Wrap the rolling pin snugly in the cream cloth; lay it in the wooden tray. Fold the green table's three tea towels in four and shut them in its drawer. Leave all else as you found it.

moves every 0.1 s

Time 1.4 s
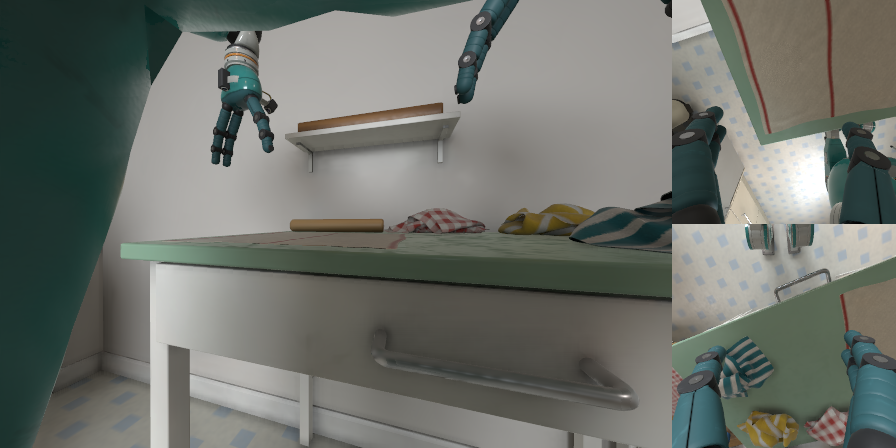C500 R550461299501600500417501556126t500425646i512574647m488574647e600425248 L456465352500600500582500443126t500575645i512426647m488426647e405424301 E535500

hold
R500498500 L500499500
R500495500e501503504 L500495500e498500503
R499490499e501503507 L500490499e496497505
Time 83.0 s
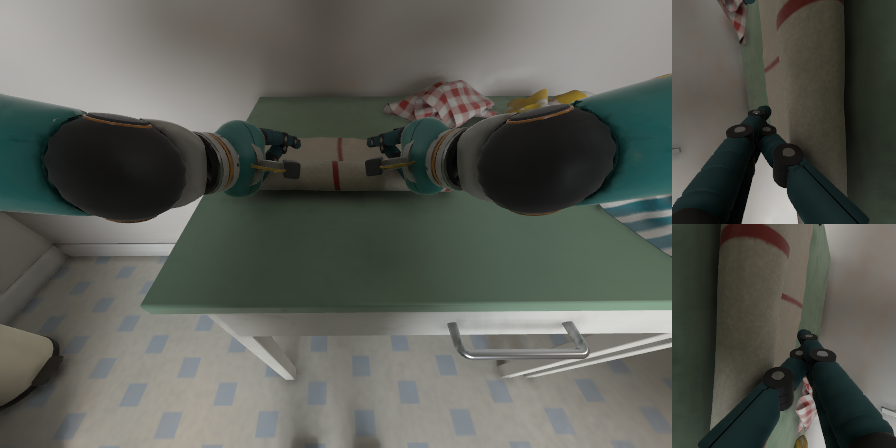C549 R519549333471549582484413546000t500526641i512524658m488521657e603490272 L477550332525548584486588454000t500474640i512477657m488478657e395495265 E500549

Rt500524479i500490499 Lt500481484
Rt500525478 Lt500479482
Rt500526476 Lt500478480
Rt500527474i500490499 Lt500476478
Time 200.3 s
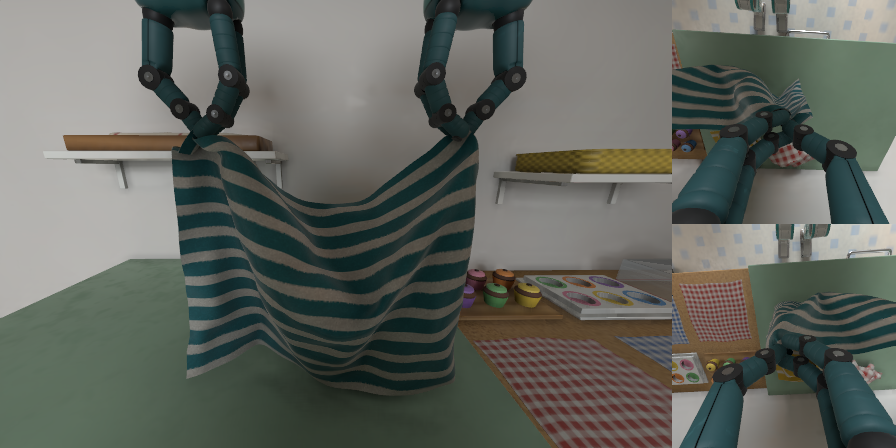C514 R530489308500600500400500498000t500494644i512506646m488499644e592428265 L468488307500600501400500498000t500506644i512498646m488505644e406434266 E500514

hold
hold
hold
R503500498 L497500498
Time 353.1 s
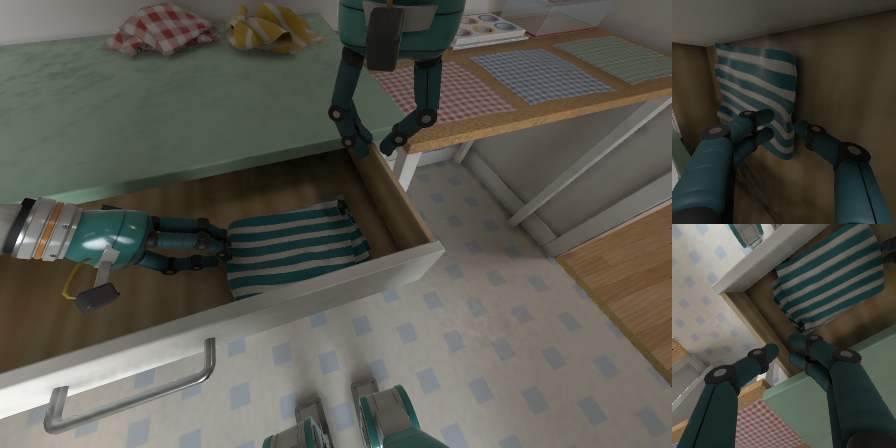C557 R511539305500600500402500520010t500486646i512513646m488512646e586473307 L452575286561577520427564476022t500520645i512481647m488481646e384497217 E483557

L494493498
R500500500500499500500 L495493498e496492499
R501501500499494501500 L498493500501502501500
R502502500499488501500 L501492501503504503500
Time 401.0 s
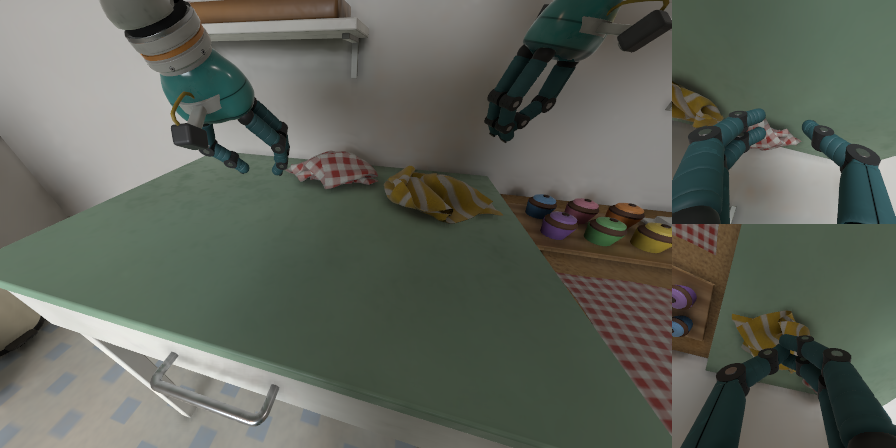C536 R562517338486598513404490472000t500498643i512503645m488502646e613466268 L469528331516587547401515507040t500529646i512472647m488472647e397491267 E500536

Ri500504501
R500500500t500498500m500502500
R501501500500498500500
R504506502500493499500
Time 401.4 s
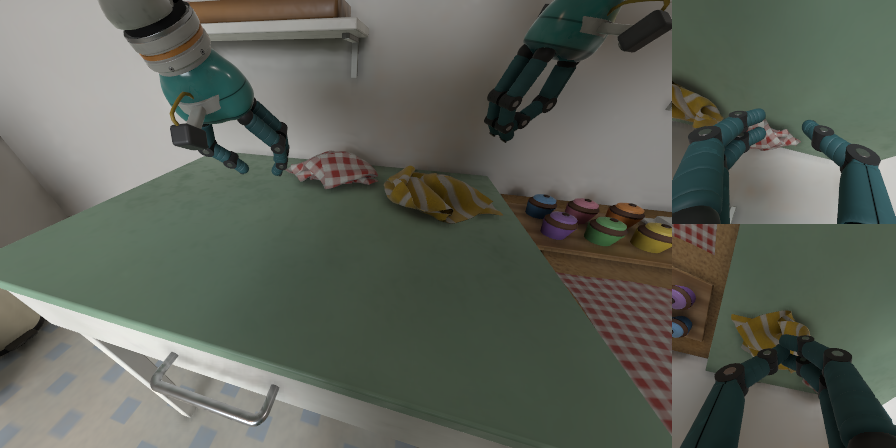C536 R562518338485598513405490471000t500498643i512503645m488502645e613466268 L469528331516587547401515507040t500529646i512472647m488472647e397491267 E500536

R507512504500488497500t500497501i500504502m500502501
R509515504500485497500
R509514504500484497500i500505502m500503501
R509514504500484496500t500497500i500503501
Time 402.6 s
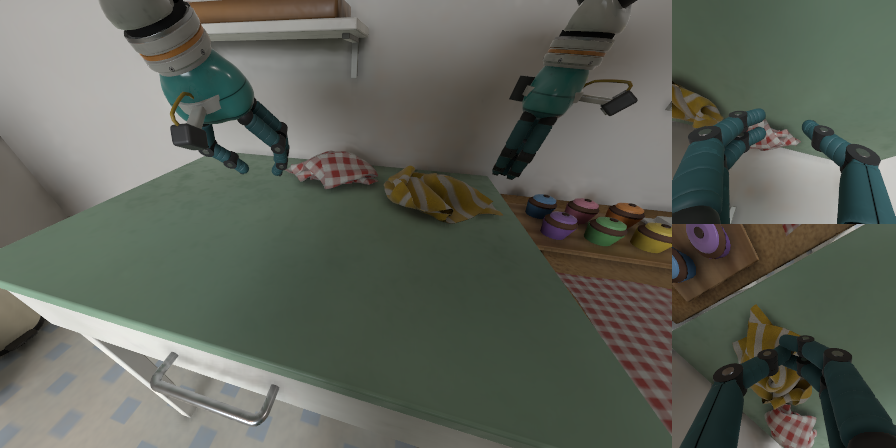C536 R573536343493600506443501418000t500499640i512503644m488502645e608473271 L469528331516587547401515507040t500529646i512472647m488472647e397491267 E500536

R509513504500484497500t500499501i500500501m500500501
R509514504500484496500t500495503i500503502m500503502
R509515504500485496500t500496502i500502501
R508515504500488497500
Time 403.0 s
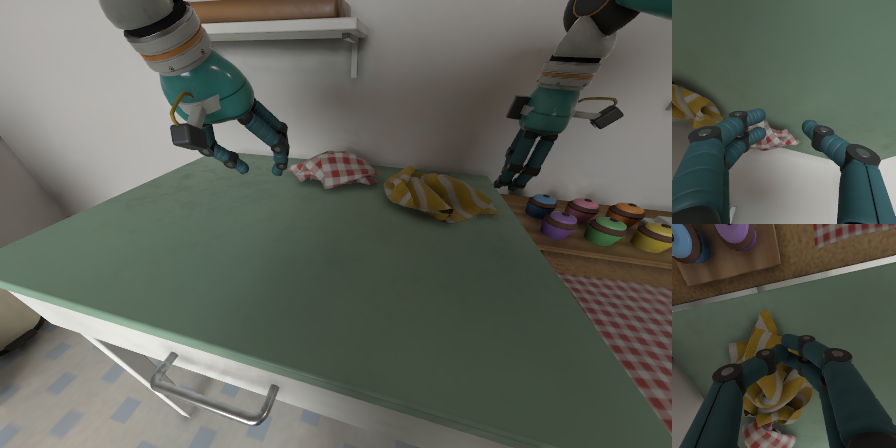C536 R577542345497600504465503406000t500496643i512505646m488505647e606475273 L469528331516587547401515507040t500529646i512472647m488472647e397491267 E500536

R507516505501490498500
R506517505501491498500t500502499i500498499m500498499
R506517505501491498500t500511494i500491495m500490495
R506517505501491498500t500518489i500485492m500485491
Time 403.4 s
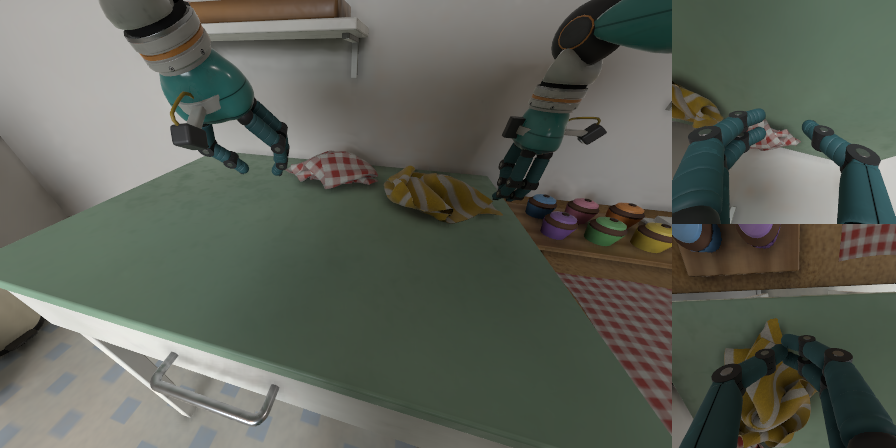C536 R580549347499600505479505402000t500496642i512504645m488504646e603479274 L469528331516587547401515507040t500529646i512472647m488472647e397491267 E500536

R507516505500492498500t500514492i500488494m500488494
R504509503500495499500t500506497i500495498m500494498
R501503501t500499501i500500501m500500501
Rt500496502i500503501m500502501
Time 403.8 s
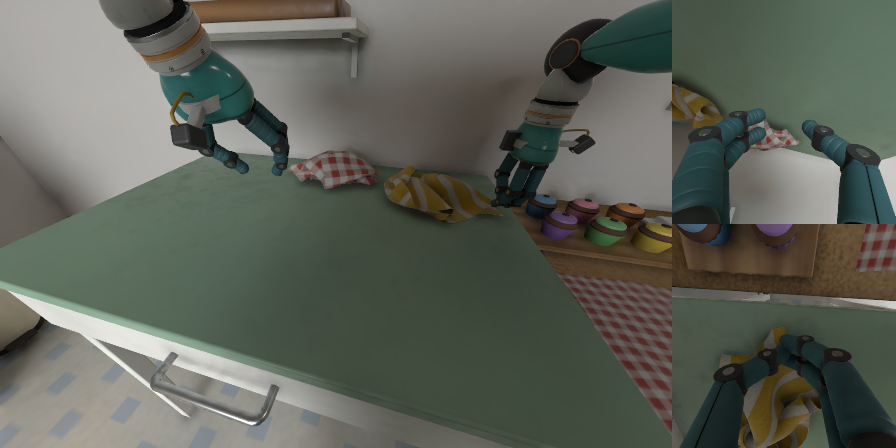C536 R582554349501600505487505401000t500498642i512504645m488503646e601481275 L469528331516587547401515507040t500529646i512472647m488472647e397491267 E500536

Ri500502501
hold
R501503502
R502507504
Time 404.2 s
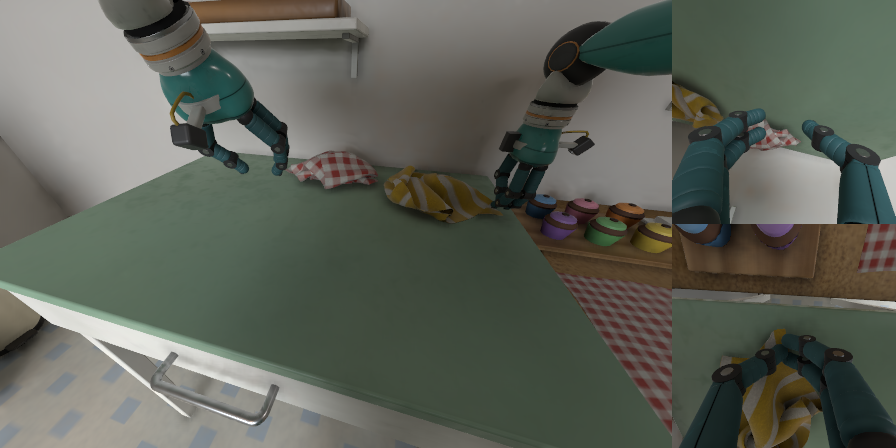C536 R582555349501600505487505401000t500496642i512506646m488505646e601481275 L469528331516587547401515507040t500529646i512472647m488472647e397491267 E500536

R501509505
R501508505
R501506503i500499500
R500505501t500504500i500497499m500496499
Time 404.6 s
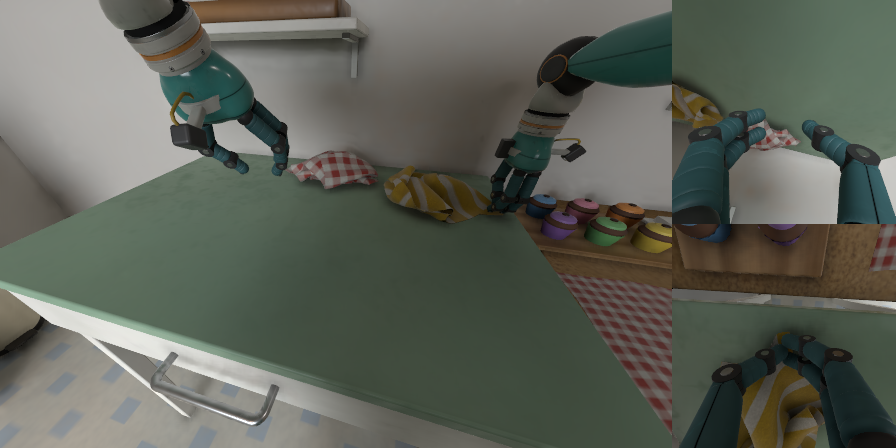C536 R583558351500600505487505401000t500496643i512506646m488505646e597483276 L469528331516587547401515507040t500529646i512472647m488472647e397491267 E500536

R500505500t500512495i500491495m500490495
R500504500t500519490i500485492m500484492
hold
R500502500t500516491
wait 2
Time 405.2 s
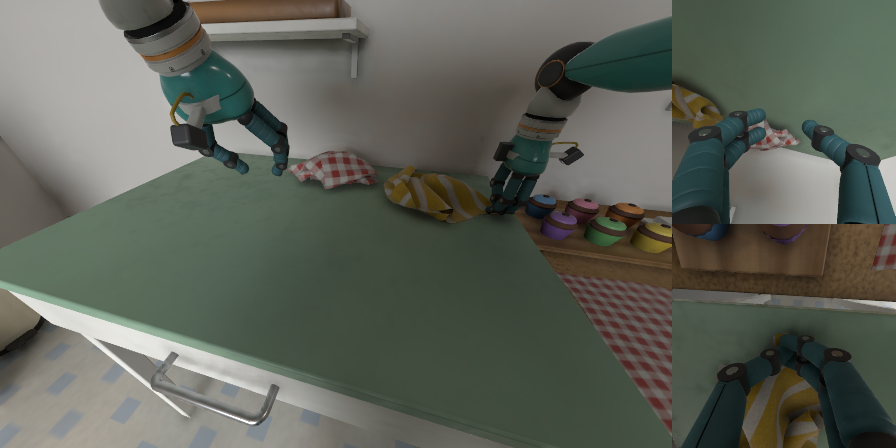C536 R583559351500600505487505401000t500501642i512503645m488502645e597484276 L469528331516587547401515507040t500529646i512472647m488472647e397491267 E500536

R498502494t500515491m500485492
R496502488t500516491
R496501486
R496501485
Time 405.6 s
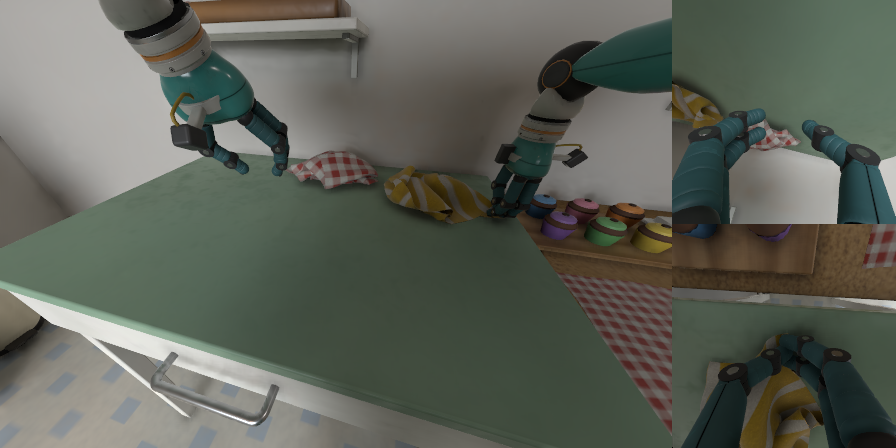C536 R581559347501600506487506401000t500501642i512503645m488502645e601484274 L469529331516587547401515507040t500529646i512472647m488472647e397492267 E500536

R495502485
R495502485e512496493
R496501485m500485493
R496502485
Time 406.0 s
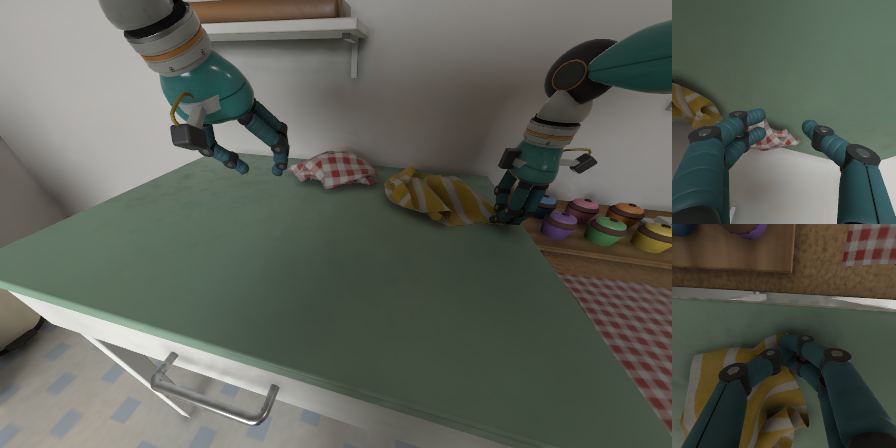C536 R580559342501600506487506401000t500501642i512503645m488502645e607482270 L469528331516587547401515507040t500529646i512472647m488472647e397491267 E500536

R496502485
R495502486
R497502491
hold
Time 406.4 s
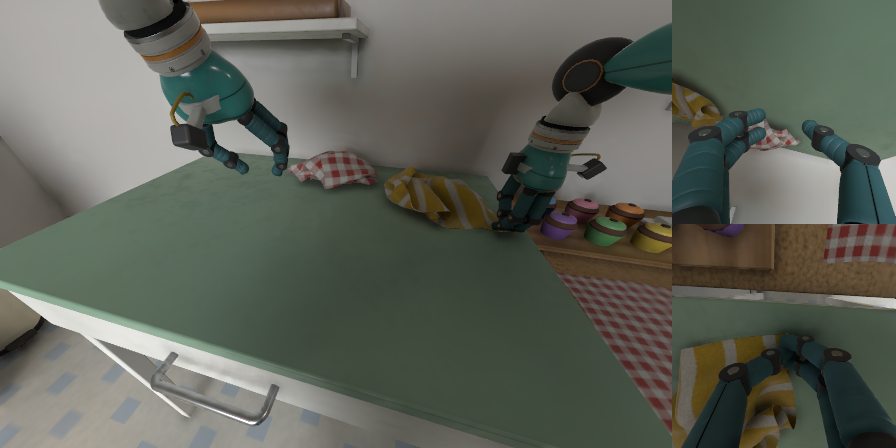C536 R578559336501600506487506401000t500501642i512503645m488501645e611482268 L469528331516587547401515507040t500529646i512472647m488472647e397491267 E500536

hold
hold
hold
hold
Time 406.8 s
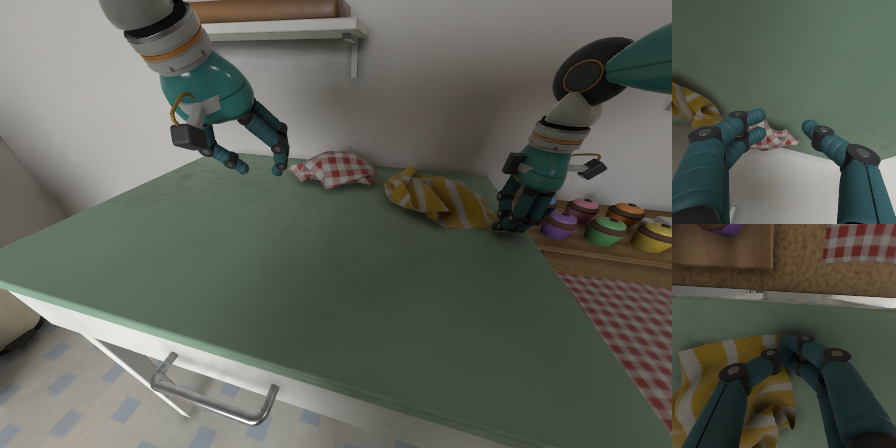C536 R578559336500600506487506401000t500501642i512503645m488501645e611482268 L469528331516587547401515507040t500529646i512472647m488472647e397491267 E500536

hold
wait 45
L519503502502506500500t500498500i500501500m500501500
L539506503504513501500t500494499i500505499m500505499
L547506504504515501500t500498500i500502500m500502500
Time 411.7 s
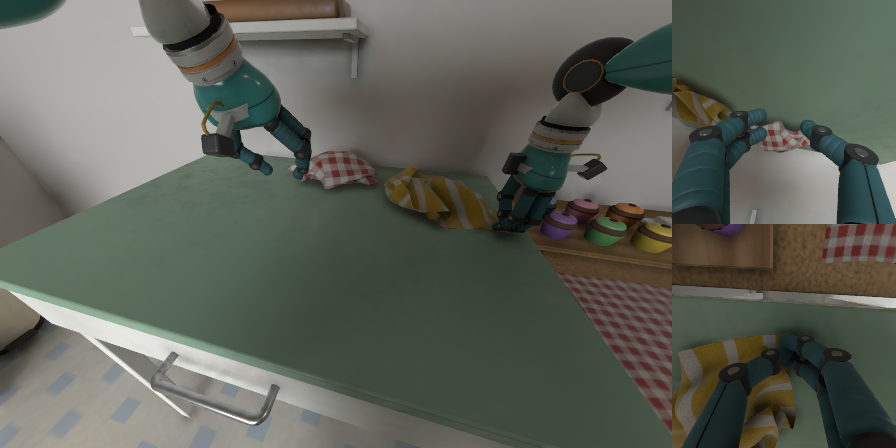C536 R578559336500600506487506401000t500501642i512503645m488501645e611482268 L480530332521585547403513520035t500526645i512474646m488474646e402493270 E500536

L547506504504515501500t500492498i500507499m500507499
L545506503504515502500t500497500i500503500m500502500
L546506503504515501500t500496499m500502499
L546506504504515501500t500491497i500507498m500507498
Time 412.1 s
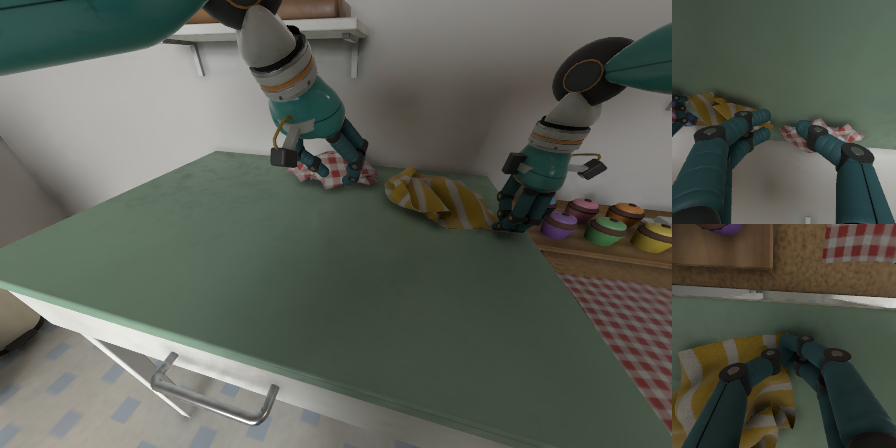C536 R578559336500600506487506401000t500501642i512503645m488501645e611482268 L501533334530583546410510541027t500521644i512478646m488478646e415494275 E500536

L546507504504515501500t500497501i500504501m500504501
L545506504504515501500i500503501
L545506503504515501500t500500502i500503501m500502501
L545506503504515501500t500498501i500504500m500504500
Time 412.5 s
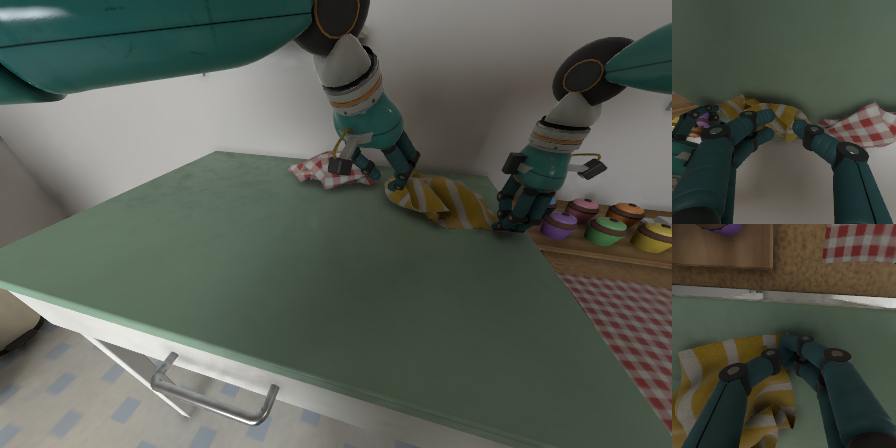C536 R578559336500600506487506401000t500501642i512503645m488501645e611482268 L521536336539581543421505561018t500518645i512483647m488482647e429494279 E500536

L545507503504515501500t500496499i500504499m500504499
L546506504504515501500t500497500i500503500m500503500
L543506504504514501500t500495498i500503499m500503499
L534509503503509501500t500488495i500509497m500509497
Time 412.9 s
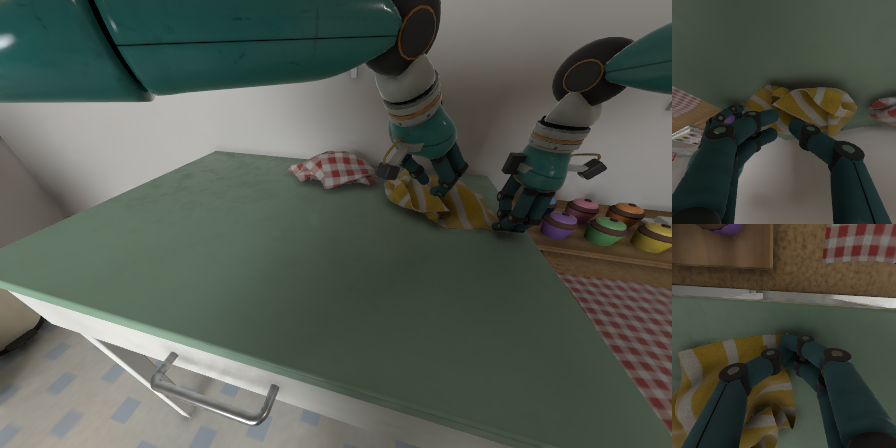C536 R578559336500600506487506401000t500501642i512503645m488501645e611482268 L540538338546580538436500577009t500513644i512487646m488486646e446492281 E500536

L523513503t500499500i500501500m500501500
L519514503t500494498i500505498m500505498
L518513504t500505503i500498502m500498502
L518513503t500499500i500502500m500502500
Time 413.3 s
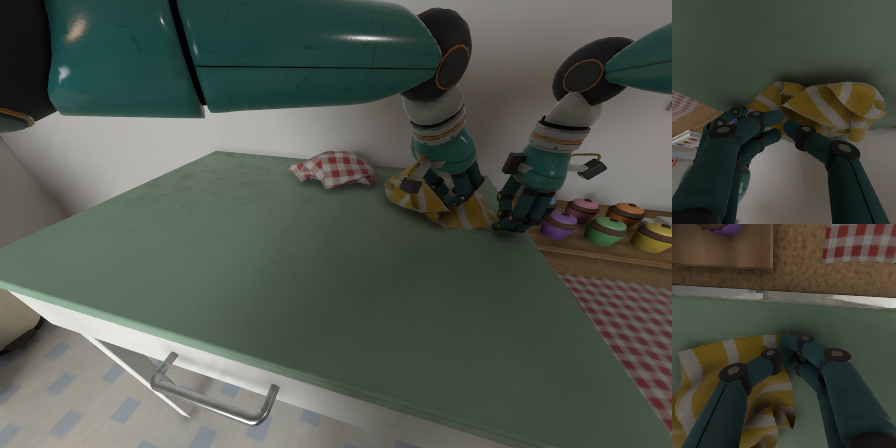C536 R578559336500600506487506401000t500501642i512503645m488501645e611482268 L549544339547580538437500578003t500509644i512490646m488489645e457493279 E500536

L519514503t500505503i500497502m500498502
L519515503i500498501
L517513503t500503501
L511507502
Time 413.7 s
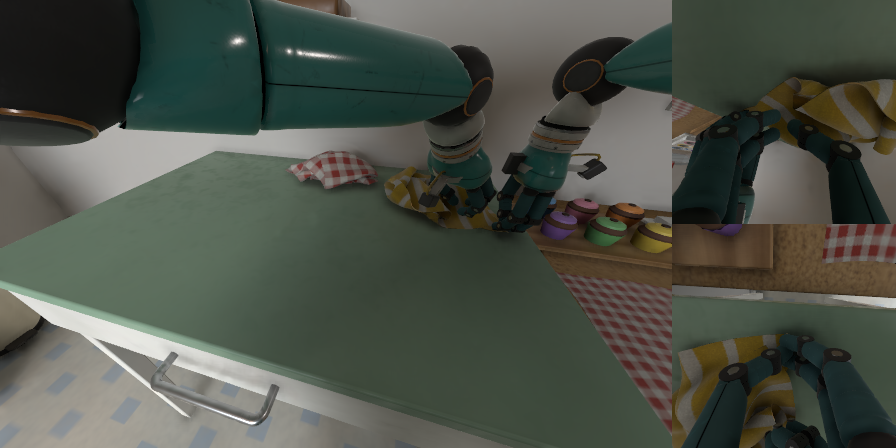C536 R578559336500600506487506401000t500501642i512503645m488501645e611482268 L557550340547580538437500577007t500513646i512488647m488488647e469494275 E500536

L504502501
hold
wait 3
L500501500
hold
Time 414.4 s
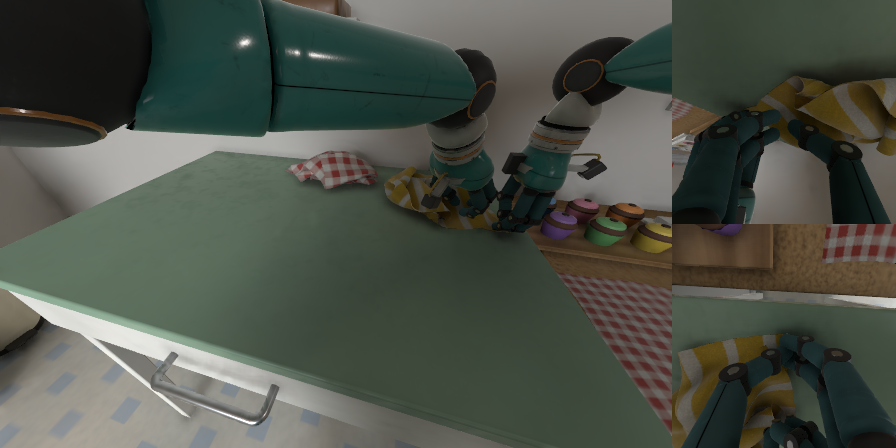C536 R578559336500600506487506401000t500501642i512503645m488501645e611482268 L557551341547580538437500577008t500513645i512488647m488488647e470494275 E500536

L500501500
hold
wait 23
L501505501
L502510502
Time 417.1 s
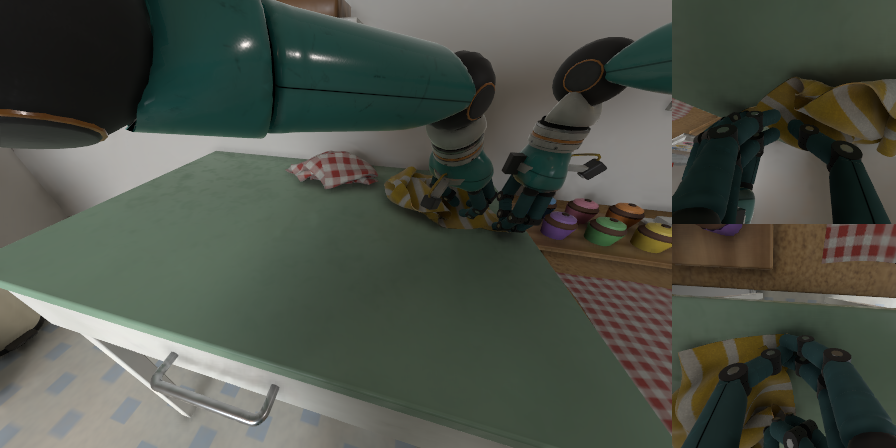C536 R578559336500600506487506401000t500501642i512503645m488501645e611482268 L557551341547580538437500577008t500513645i512488647m488488647e471494274 E500536

L503512503
L503511503
L502508501
L500505501
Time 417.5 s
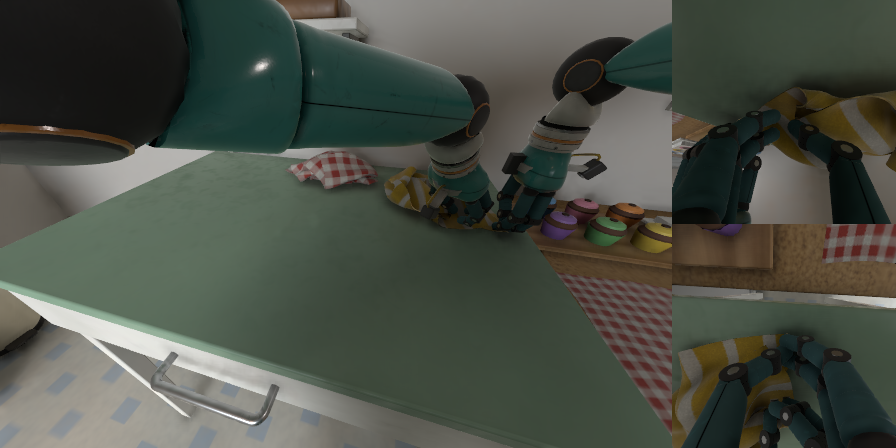C536 R578559336500600506487506401000t500501642i512503645m488501645e611482268 L558556342547580538437500577008t500513645i512488647m488488647e475495272 E500536

L500505500
L500505500
Lt500502501
L500502501t500501501
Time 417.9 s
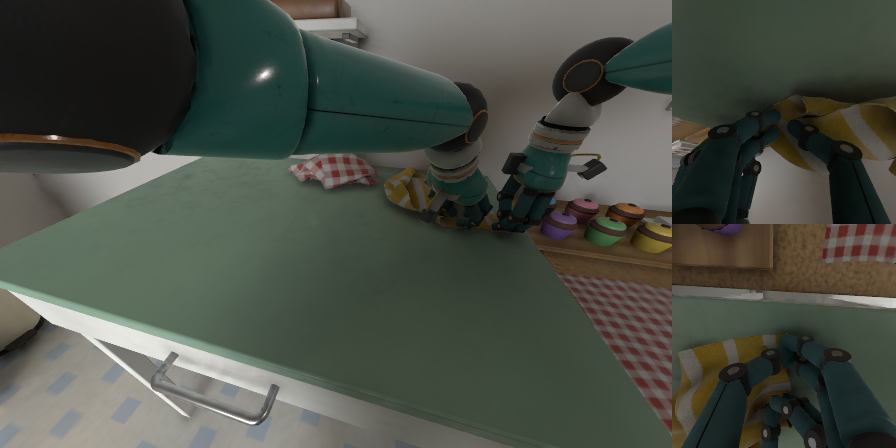C536 R578559336500600506487506401000t500501642i512503645m488501645e611482268 L558557342547580538437500577007t500513645i512488646m488488647e476495272 E500536

hold
hold
hold
L495501495
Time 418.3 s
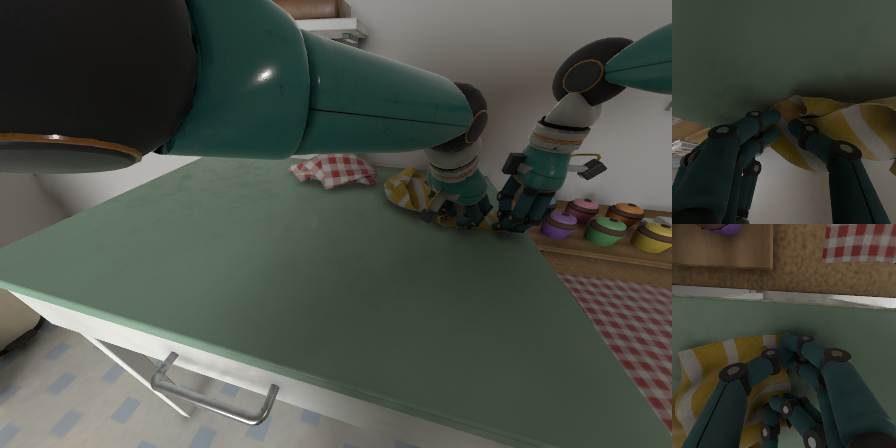C536 R578559336500600506487506401000t500501642i512503645m488501645e611482268 L558558341547580538437500577008t500513646i512489646m488488647e476495272 E500536

L490502490
L488502487
L488502486i500498501
L488502486
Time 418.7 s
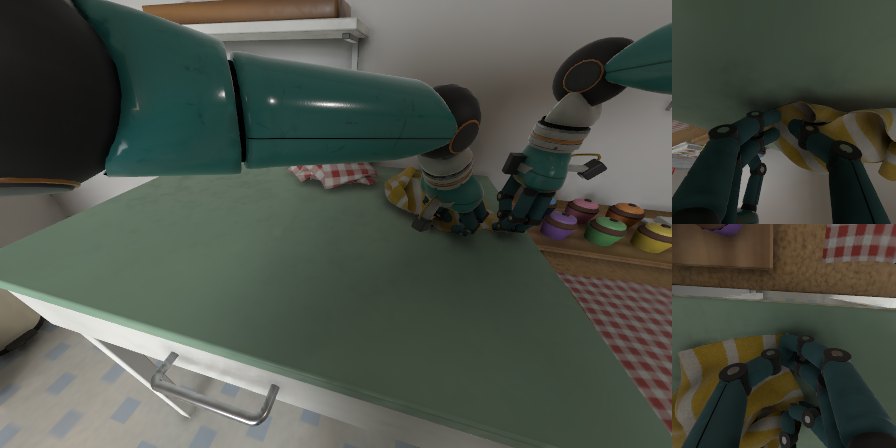C536 R578559336500600506487506401000t500501642i512503645m488501645e611482268 L553557336547579539436500577008t500513646i512489646m488488647e465499274 E500536

L488502487
L487502487
L487502486
L488502486i500497501e481503502
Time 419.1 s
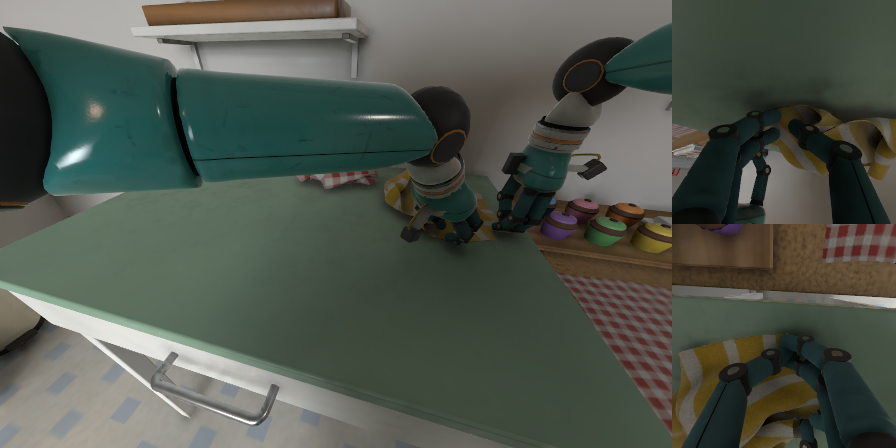C536 R578559336500600506487506401000t500501642i512503645m488501645e611482268 L548557330547579539437500577008t500513646i512489646m488488647e455502275 E500536

L489502488
L493502492
L497502497
hold
